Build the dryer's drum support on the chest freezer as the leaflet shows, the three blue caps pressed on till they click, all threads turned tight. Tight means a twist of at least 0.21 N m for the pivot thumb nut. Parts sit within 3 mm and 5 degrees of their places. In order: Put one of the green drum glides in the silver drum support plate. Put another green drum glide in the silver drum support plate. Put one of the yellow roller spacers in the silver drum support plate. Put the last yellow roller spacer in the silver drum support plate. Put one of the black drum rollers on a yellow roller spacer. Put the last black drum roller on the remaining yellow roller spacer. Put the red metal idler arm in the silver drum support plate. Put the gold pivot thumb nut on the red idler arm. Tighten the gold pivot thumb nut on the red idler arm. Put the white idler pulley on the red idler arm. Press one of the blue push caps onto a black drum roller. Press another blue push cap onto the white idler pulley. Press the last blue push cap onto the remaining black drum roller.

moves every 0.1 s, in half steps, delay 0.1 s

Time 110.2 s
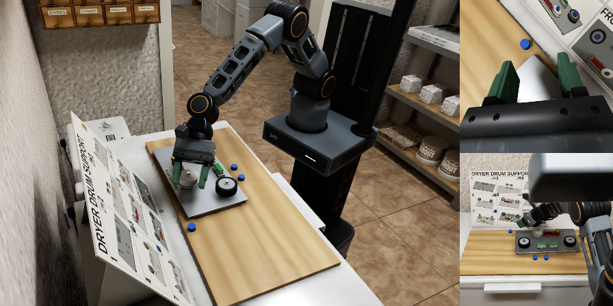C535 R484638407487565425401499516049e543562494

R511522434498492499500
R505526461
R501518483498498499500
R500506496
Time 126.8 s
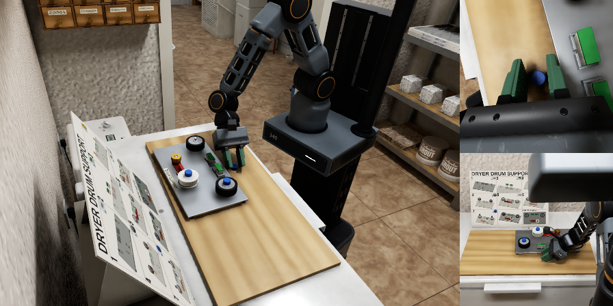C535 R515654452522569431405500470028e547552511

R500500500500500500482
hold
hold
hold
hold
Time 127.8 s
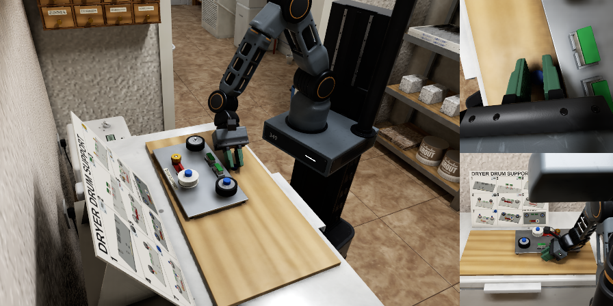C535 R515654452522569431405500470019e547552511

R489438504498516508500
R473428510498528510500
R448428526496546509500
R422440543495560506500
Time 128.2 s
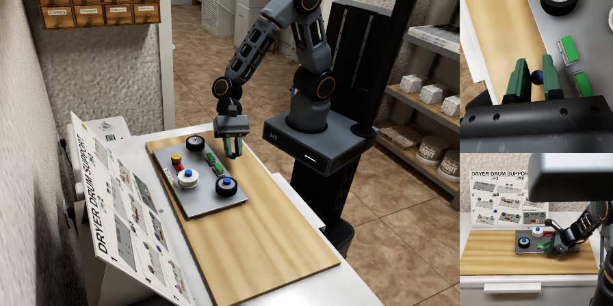C535 R512642453510569428402494481019e557546516

R406464553496566498500
R404488559499566493500
R413504554500558491500
R428514546499546493500
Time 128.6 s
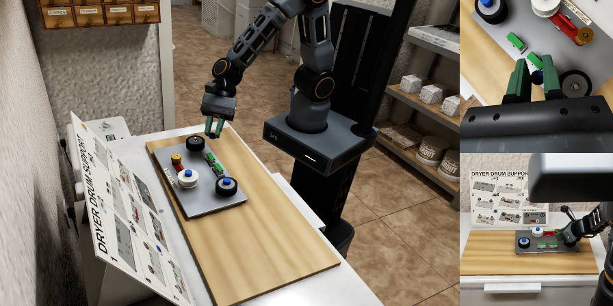C535 R494634464477567430404495527019e563543522

R451522530501530494500
R472524518501516494500
R489516508
hold
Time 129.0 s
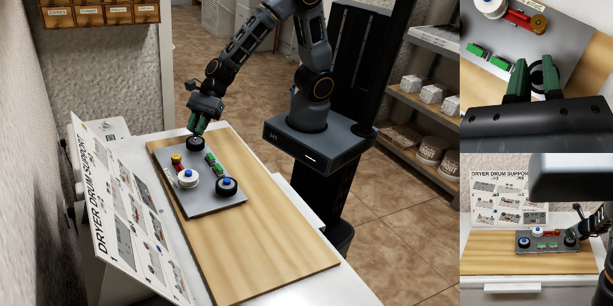C535 R483637471464568437413500550019e558545522

R500502500
hold
hold
hold
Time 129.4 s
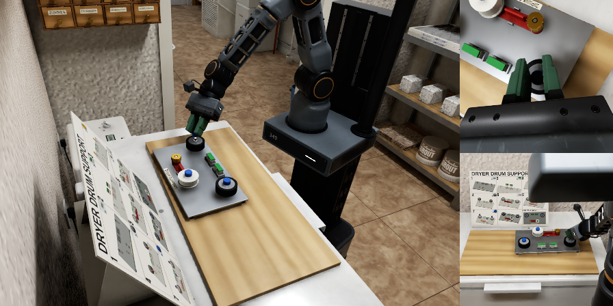C535 R482638471464569437413500550019e557545522

R501506498
R501512498500502500500
R503514499
R502512501
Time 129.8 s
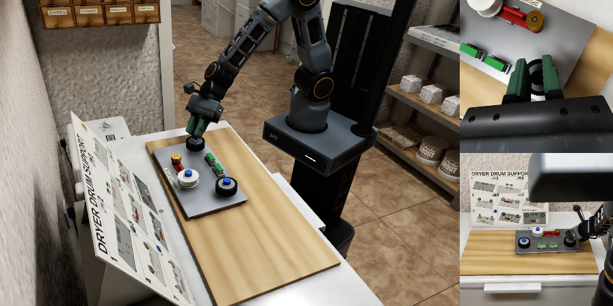C535 R482640471463569437414500551019e556545522

R500508500
hold
hold
hold
R500506500
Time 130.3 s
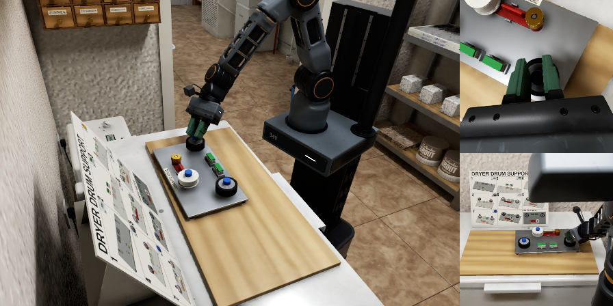C535 R482641471463569437414500551019e555546521

R500512500
R500514500
R500514500
R500510500
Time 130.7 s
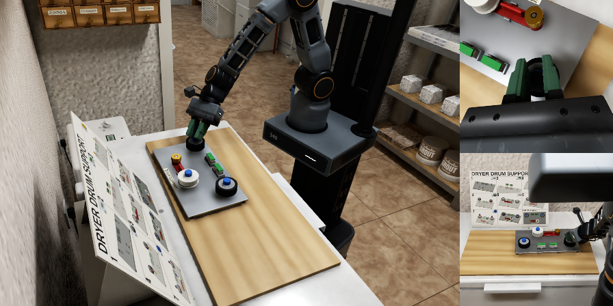C535 R482642471463568437414500550019e554546521

R500504500
R501500498
R501498498
R501496498
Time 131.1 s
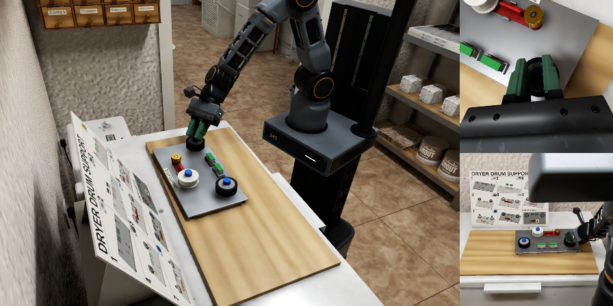C535 R482642471463569437414500551019e555546521

hold
hold
R500498500500500500512
hold
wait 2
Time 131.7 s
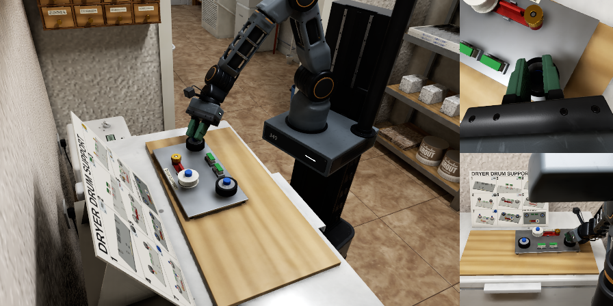C535 R482643471463569437414500551019e555546521

hold
hold
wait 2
R500482500
R500458500500500500529
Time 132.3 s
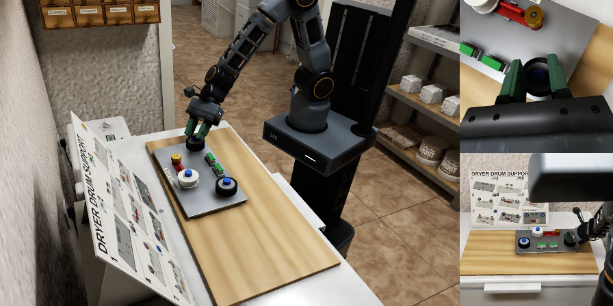C535 R482642471463569437414500551031e555546521

R504434502
R509420504
R528426515
R545442526
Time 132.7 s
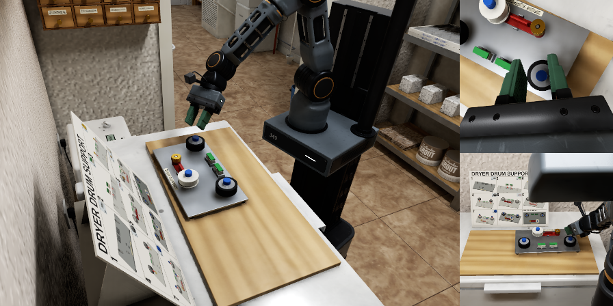C535 R483630471463569437414500551033e564543524

R547466527
R536486521
R521498512
hold
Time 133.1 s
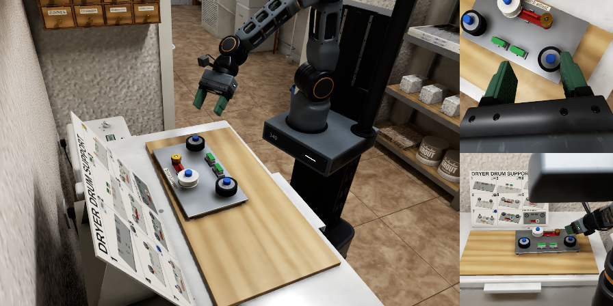C535 R493621477463569438414500551060e578540529

hold
hold
hold
hold
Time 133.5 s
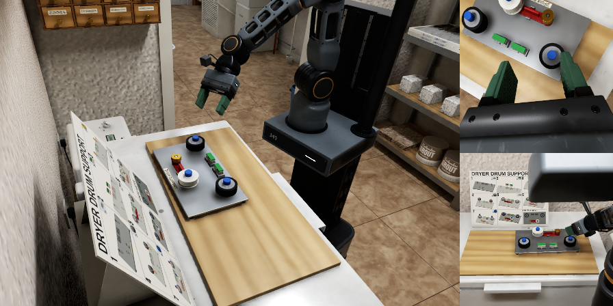C535 R493621477463569438414500551060e579540529

hold
hold
hold
hold
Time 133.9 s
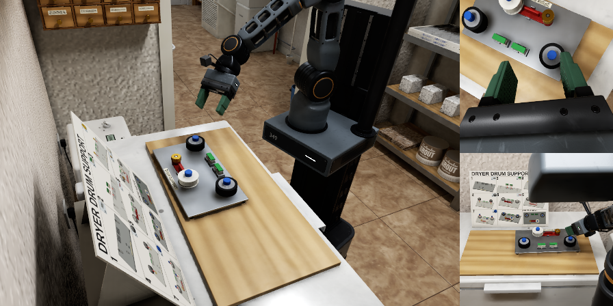C535 R493621477463569437414500551060e579540529

hold
hold
hold
hold
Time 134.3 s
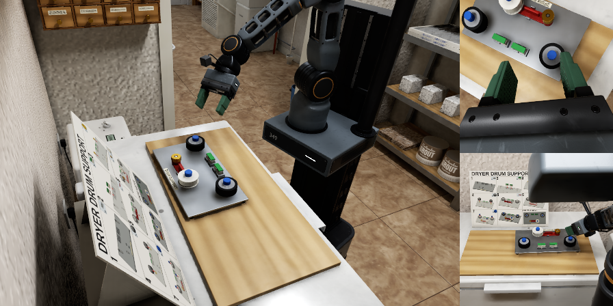C535 R493621477463569438414500551060e579540529

done
